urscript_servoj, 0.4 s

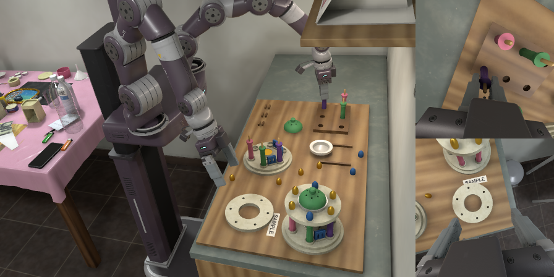R joints 22 -3 32 132 1 -5 -20, 348 -304 197, 37 -15 -92, -7 -99 13, 94. L joints 14 50 21 67 0 39 0, 553 312 90, 7 2 -100, 25 -97 0, 21. Torso joints 804. Base. Camera 673 -1109 944, -34 74 -58, 94 31 -14
servoj([0.3836, -0.0488, 0.5554, 2.3063, 0.0087, -0.0818, -0.3494]) # right
rq_move(0) # right
servoj([0.2461, 0.8694, 0.3649, 1.1624, 0.0013, 0.6758, 0.0015]) # left
rq_move(197) # left
set_torso([0.804])
set_base([0.000, 0.000, 0.0000])

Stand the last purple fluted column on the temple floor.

servoj([0.3842, -0.0495, 0.5554, 2.3071, 0.0070, -0.0819, -0.3482]) # right
servoj([0.2432, 0.8138, 0.3621, 1.1956, 0.0071, 0.6975, -0.0090]) # left
rq_move(210) # left
set_base([0.000, 0.000, -0.0001])
